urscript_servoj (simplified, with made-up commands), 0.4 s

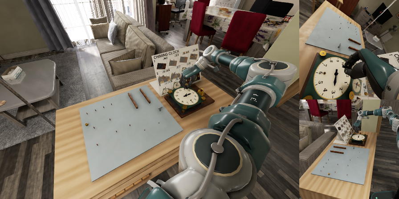R joints 79 100 -95 59 138 -80 -98, 302 -641 157, 0 0 -100, 66 75 0, 5, tips 16 36 125, 25 56 126, 6 56 125, -10 42 58, -22 41 53. Torso joints 649. Base. Head -49 47. Camera 103 -67 640, 45 -51 -73, -75 -66 0
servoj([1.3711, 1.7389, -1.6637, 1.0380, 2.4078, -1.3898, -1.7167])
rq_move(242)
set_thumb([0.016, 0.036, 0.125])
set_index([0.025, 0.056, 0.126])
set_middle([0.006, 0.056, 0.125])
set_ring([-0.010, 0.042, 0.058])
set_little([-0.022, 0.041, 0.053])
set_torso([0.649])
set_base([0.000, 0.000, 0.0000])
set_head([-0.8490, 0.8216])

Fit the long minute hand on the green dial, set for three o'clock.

servoj([1.3506, 1.6935, -1.7058, 0.9286, 2.4388, -1.4775, -1.8764])
rq_move(255)
set_thumb([0.016, 0.041, 0.123])
set_index([0.024, 0.053, 0.125])
set_middle([0.006, 0.054, 0.124])
set_ring([-0.010, 0.042, 0.059])
set_little([-0.021, 0.040, 0.053])
set_base([0.000, 0.000, -0.0001])
set_head([-0.8470, 0.8219])
